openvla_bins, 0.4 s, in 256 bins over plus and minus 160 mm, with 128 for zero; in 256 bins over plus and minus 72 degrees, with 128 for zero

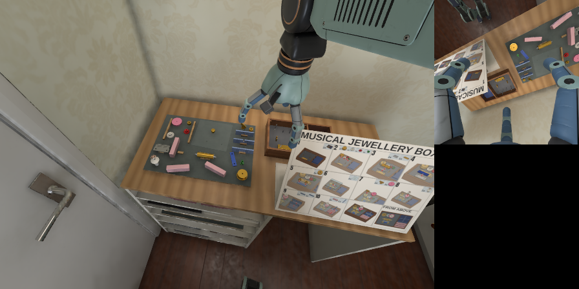R 139 -60 490, 0 57 82, -42 -74 52, 137, tips 0 -76 147, 66 38 146, -66 38 146. Base. Camera 699, 0 -57 -82

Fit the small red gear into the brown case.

128 128 128 128 128 128 245 128 128 128 128 128 128 128 128 128 130 178 135
